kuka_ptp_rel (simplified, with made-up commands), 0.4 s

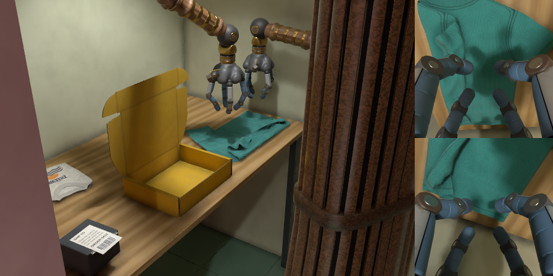R joints 33 34 -60 78 30 -96 21, 713 -198 133, -1 0 -100, 100 8 -1, 50, tips 0 -35 179, 35 0 179, 0 35 179, -35 0 179. L joints 19 81 -125 94 76 -56 -29, 597 21 154, 0 0 -100, 36 93 0, 50, tips 0 35 180, 35 0 179, 0 -34 179, -35 0 179. Torso joints 595. Base. Camera -875 864 829, 80 -41 -43, -46 -89 -1

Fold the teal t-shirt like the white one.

R: PTP_REL {A1 -1.84, A2 -0.49, A3 2.83, A4 -1.15, A5 -1.31, A6 -0.09, A7 8.92}
R: GRIP(50.6)
L: PTP_REL {A1 -0.12, A2 0.41, A3 -0.73, A4 -0.56, A5 0.87, A6 0.84, A7 -14.29}
L: GRIP(49.8)
